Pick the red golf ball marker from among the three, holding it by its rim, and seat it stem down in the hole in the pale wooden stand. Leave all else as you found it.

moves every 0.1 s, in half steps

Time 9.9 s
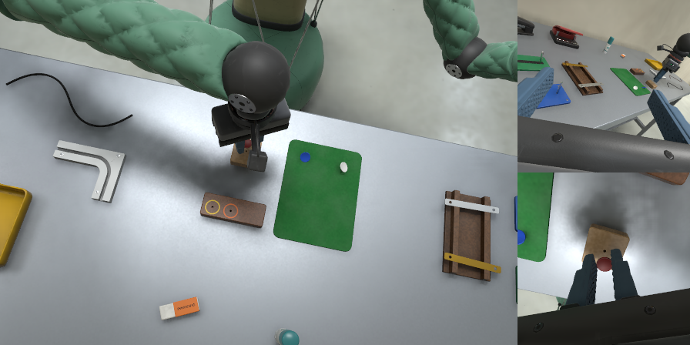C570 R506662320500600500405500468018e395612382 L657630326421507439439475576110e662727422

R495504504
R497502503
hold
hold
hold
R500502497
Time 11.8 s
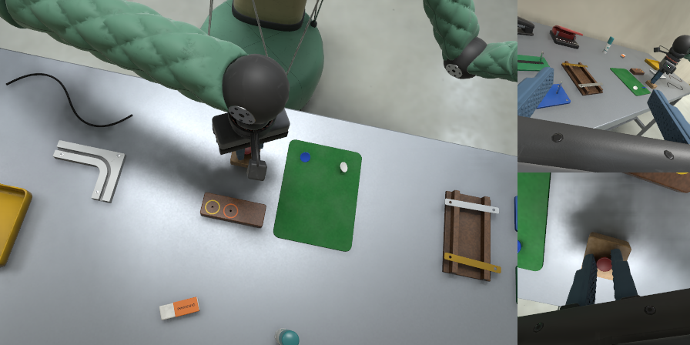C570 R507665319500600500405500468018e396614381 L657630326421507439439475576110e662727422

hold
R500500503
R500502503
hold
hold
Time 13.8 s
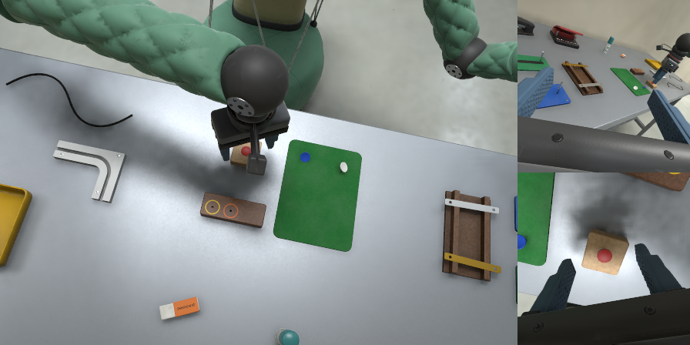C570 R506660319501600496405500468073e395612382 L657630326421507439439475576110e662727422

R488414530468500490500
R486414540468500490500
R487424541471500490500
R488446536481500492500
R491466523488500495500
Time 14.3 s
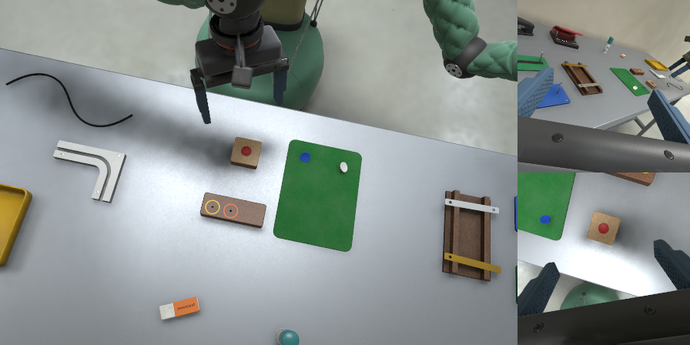C570 R503642329509595472405500468110e383604391 L657630327421507439439475576110e662727422

R496486511
hold
hold
hold
R497496503
hold
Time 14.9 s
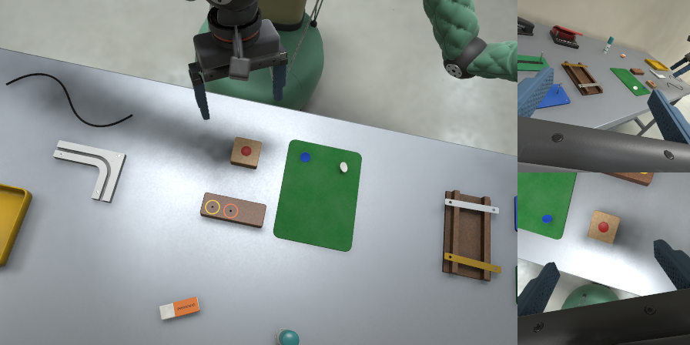C570 R503641329510595471405500468110e382604393 L657630326421507439439475576110e662727422

hold
hold
hold
hold
hold
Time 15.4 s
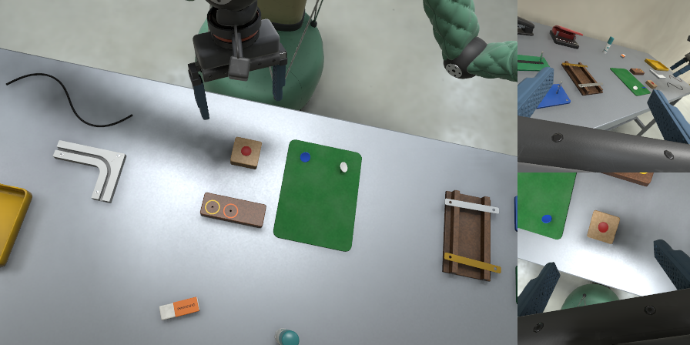C570 R503641329510595471405500468110e382604393 L657630326421507439439475576110e662727422

hold
hold
hold
hold
hold
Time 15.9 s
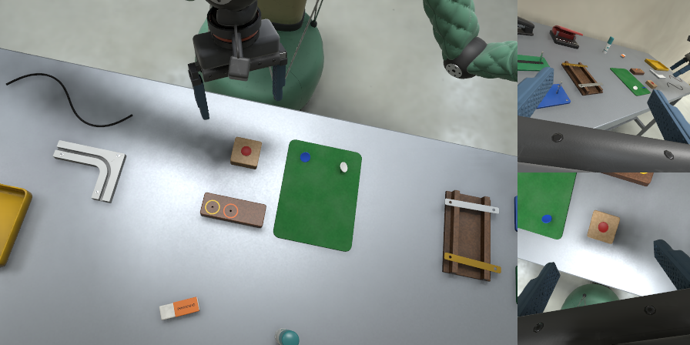C570 R503641329510595471405500468110e382604393 L657630326421507439439475576110e662727422

done
